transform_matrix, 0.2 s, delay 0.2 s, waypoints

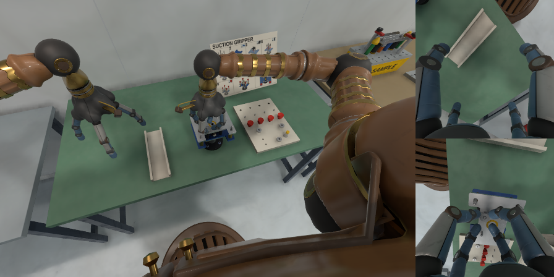R 535 -188 180, 0 0 -100, 76 -64 0, 33, tips 0 -27 179, 26 0 178, 0 26 179, -26 0 179. L 593 168 244, 0 0 -100, -100 6 0, 195, tips 0 110 179, 110 0 179, 0 -110 179, -109 0 179. Camera 104 -25 769, 52 -20 -83, -35 -94 0
right matrix: 0.644 0.765 0.004 0.535 0.765 -0.644 0.000 -0.188 0.003 0.004 -1.000 0.180; gripper: 0.033; thumb: 0.000 -0.027 0.179; index: 0.026 0.000 0.178; middle: 0.000 0.026 0.179; ring: -0.026 0.000 0.179
left matrix: -0.056 -0.998 0.000 0.593 -0.998 0.056 -0.001 0.168 0.001 0.000 -1.000 0.244; gripper: 0.195; thumb: 0.000 0.110 0.179; index: 0.110 0.000 0.179; middle: 0.000 -0.110 0.179; ring: -0.109 0.000 0.179

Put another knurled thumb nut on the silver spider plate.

right matrix: 0.517 0.856 0.007 0.527 0.856 -0.517 0.002 -0.213 0.005 0.005 -1.000 0.246; gripper: 0.034; thumb: 0.000 -0.026 0.179; middle: 0.001 0.025 0.179; ring: -0.027 0.000 0.178
left matrix: -0.054 -0.999 0.001 0.593 -0.999 0.054 0.002 0.168 -0.002 -0.001 -1.000 0.244; thumb: 0.000 0.109 0.179; index: 0.109 0.000 0.179; ring: -0.109 0.000 0.180
